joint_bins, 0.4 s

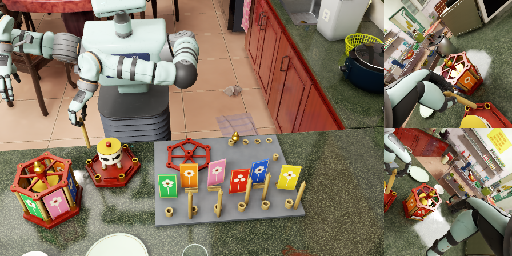R joints 146 117 -93 129 -113 105 -170, 387 -341 354, 0 0 -100, 100 0 0, 81, tips 13 -10 103, 18 89 104, 3 90 105. L joints 112 26 -63 97 103 -100 96, 451 -136 260, -6 -1 -100, -84 53 5, 6, tips 14 -31 103, 19 -50 103, 4 -50 102. Torso joints 174. Base. Camera 1349 159 1036, -73 6 -68, 8 100 0

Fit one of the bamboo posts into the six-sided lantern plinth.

128 128 128 128 128 128 128 255 128 128 128 128 128 128 128 128 128 110 112 109 136 94 142 144 0 128 128 128 128 128 128 128 128 128 128 128 128 128
